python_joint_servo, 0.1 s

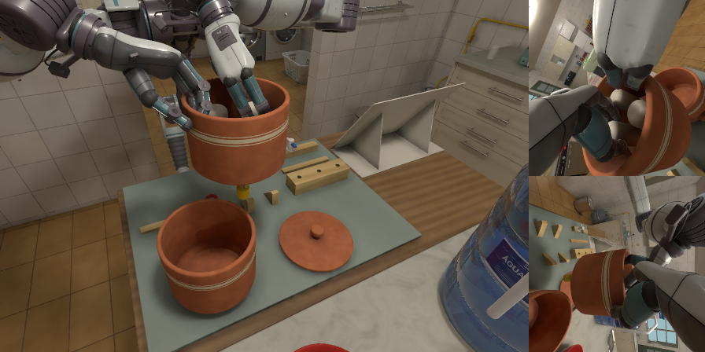R joints 116 54 -71 96 120 -56 -88, 797 -157 407, 66 30 -69, -36 93 6, 2, tips 23 49 152, 30 72 153, 6 72 157. L joints 126 20 -81 97 59 -105 56, 760 -26 378, 3 37 -93, -100 9 0, 39, tips 22 -29 153, 32 -87 154, 6 -91 155. Torso joints 463. Base. Camera 1256 -237 656, -69 34 -64, 43 90 2
right.servo_j([2.025, 0.946, -1.247, 1.676, 2.095, -0.984, -1.536])
right.gripper.move(0.002)
right.move_thumb(0.023, 0.049, 0.152)
right.move_index(0.030, 0.072, 0.153)
right.move_middle(0.006, 0.072, 0.157)
left.servo_j([2.197, 0.346, -1.413, 1.685, 1.028, -1.829, 0.979])
left.gripper.move(0.039)
left.move_thumb(0.022, -0.029, 0.153)
left.move_index(0.032, -0.087, 0.154)
left.move_middle(0.006, -0.091, 0.155)
torso.move(0.463)
base.move(0.000, 0.000, 0.000)

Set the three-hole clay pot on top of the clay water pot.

right.servo_j([2.024, 0.954, -1.242, 1.683, 2.098, -0.979, -1.536])
right.gripper.move(0.000)
right.move_thumb(0.026, 0.075, 0.140)
right.move_index(0.030, 0.058, 0.147)
right.move_middle(0.007, 0.054, 0.148)
left.servo_j([2.201, 0.345, -1.412, 1.685, 1.033, -1.839, 0.976])
left.gripper.move(0.024)
left.move_thumb(0.020, -0.058, 0.144)
left.move_index(0.030, -0.069, 0.149)
left.move_middle(0.007, -0.076, 0.150)
base.move(0.003, 0.002, -0.009)
